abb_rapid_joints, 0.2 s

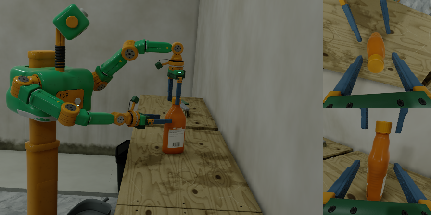R joints 65 -21 -90 56 -119 0 4, 356 334 999, 20 97 -10, 98 -20 1, 80. L joints 141 11 132 54 21 91 -156, 366 381 1081, -1 0 -100, -93 37 1, 68. Torso joints 776. Camera 1542 -920 1446, -67 70 -22, 71 70 6
T_ROB_R: MoveAbsJ [65.0,-21.1,-90.4,55.9,-119.2,-0.3,4.3], vmax, fine, tool0;
T_ROB_R: g_MoveTo 80.0;
T_ROB_L: MoveAbsJ [140.5,11.4,132.0,53.6,21.4,90.9,-156.3], vmax, fine, tool0;
T_ROB_L: g_MoveTo 68.2;
Set_torso [776.4];

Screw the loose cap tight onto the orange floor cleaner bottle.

T_ROB_R: MoveAbsJ [65.0,-21.2,-90.4,55.9,-119.2,-0.3,4.3], vmax, fine, tool0;
T_ROB_L: MoveAbsJ [138.1,12.1,128.8,50.0,24.8,93.4,-141.7], vmax, fine, tool0;
